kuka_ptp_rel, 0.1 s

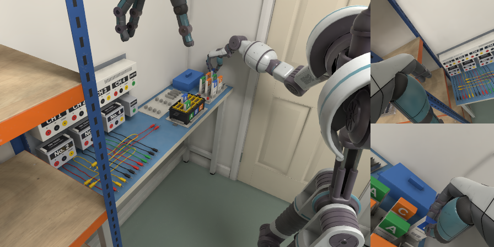R joints 11 48 32 70 49 -56 -26, 527 -910 914, 9 -17 -98, 96 -26 13, 12, tips 21 40 153, 30 72 155, 6 74 154. L joints 5 144 33 127 113 -52 63, 495 152 1451, 0 0 -100, -100 0 0, 119, tips 21 14 152, 30 -130 154, 6 -130 154. Torso joints 560. Base. Camera 273 730 1651, 20 -79 -58, -96 -28 4

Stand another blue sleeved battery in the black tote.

R: PTP_REL {A1 -0.04, A2 0.10, A3 0.05, A4 0.22, A5 -0.03, A6 -0.21, A7 0.18}
R: GRIP(0.0)
R: SET_thumb({thumb_x 0.0, thumb_y 1.1, thumb_z -0.8})
R: SET_middle({middle_x 0.0, middle_y -1.1, middle_z -0.4})
